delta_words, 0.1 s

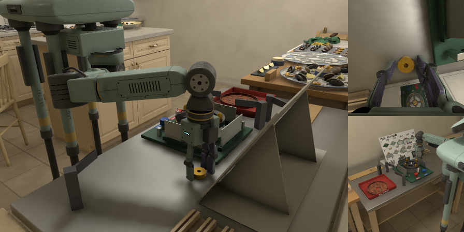R 58 421 610, 0 100 0, 79 0 62, 50. Base. Camera 445, -1 40 92, 100 2 0

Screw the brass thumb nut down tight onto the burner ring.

R right 1 down 3 away 1 tipaway 0 B500500500
